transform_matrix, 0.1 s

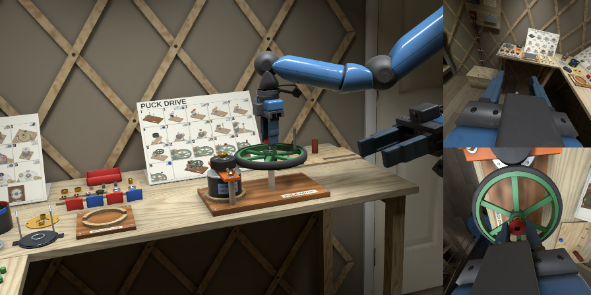R 684 -217 174, 0 0 -100, 50 -87 0, 34. L 482 403 307, 89 41 -20, 42 -91 0, 56. Base. Camera 618 1168 531, 15 -95 -26, -99 -13 -7
right matrix: 0.867 0.498 0.003 0.684 0.498 -0.867 0.004 -0.217 0.005 -0.002 -1.000 0.174; gripper: 0.034
left matrix: 0.183 0.421 0.888 0.482 0.081 -0.907 0.413 0.403 0.980 -0.004 -0.200 0.307; gripper: 0.056
base: 0.000 0.000 0.000

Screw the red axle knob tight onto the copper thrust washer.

right matrix: 0.868 0.497 0.000 0.684 0.497 -0.868 0.002 -0.217 0.001 -0.002 -1.000 0.170; gripper: 0.000
